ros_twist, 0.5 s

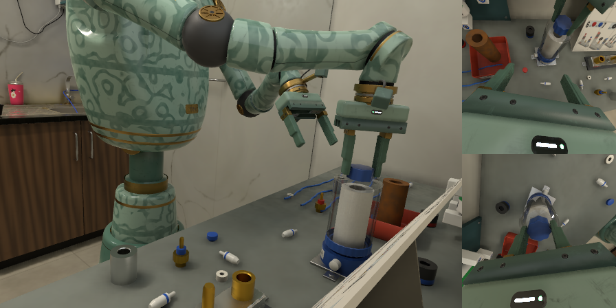R 577 -102 998, 0 0 -100, -92 -39 0, 44. L 469 19 1019, 57 -37 -73, -54 -84 0, 95. Base. Camera 597 -728 1144, -40 89 -23, 90 43 8

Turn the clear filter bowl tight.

right_twist: {linear: {x: -0.002, y: 0.001, z: -0.002}, angular: {x: -0.02, y: 0.00, z: -2.09}}
right_gripper: {position: 0.034}
left_twist: {linear: {x: 0.000, y: 0.000, z: 0.000}, angular: {x: 0.00, y: 0.00, z: 0.00}}
left_gripper: {position: 0.095}
cmd_vel: {linear: {x: 0.000, y: 0.000}, angular: {z: 0.000}}
